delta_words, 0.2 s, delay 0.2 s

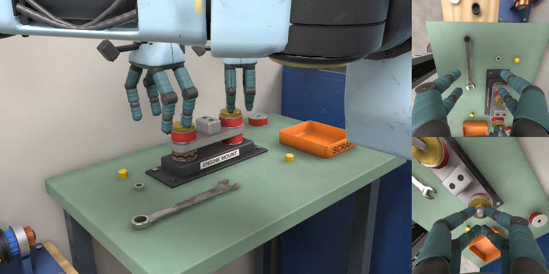R 60 235 827, 0 100 0, 0 0 100, 13, tips 19 -15 130, 19 14 130, -19 7 130, -19 -5 130. L -78 198 638, 0 100 1, -64 -1 77, 66, tips 19 41 131, 19 -41 131, -19 -41 131, -19 41 131. Base. Camera 346, -1 35 94, 100 4 0

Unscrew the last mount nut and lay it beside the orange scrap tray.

R left 9 down 1 away 16 ccw 58 close 12t500504499i500493497m500493497r500508497 L right 0 close 1t500500500i500500500m500500500r500499500 B500500500
